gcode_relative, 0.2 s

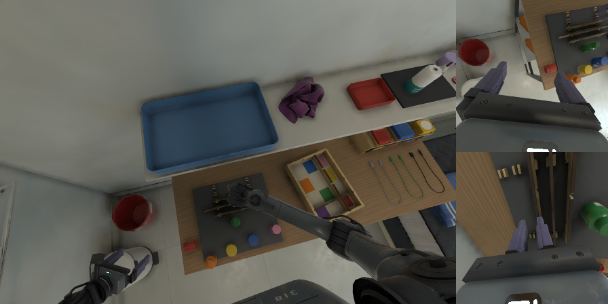R 343 -85 107, 20 -1 -98, -98 6 -20, 21. L 213 335 281, 38 -32 -87, -48 -87 12, 94. Base. Head -17 69. Camera 213 -16 1037, 35 -11 -93, -29 -96 0

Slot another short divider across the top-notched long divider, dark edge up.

T1 G91 G1 X0.4 Y-0.6 Z-10.0 A0.0 B3.6 C0.1 S20.7
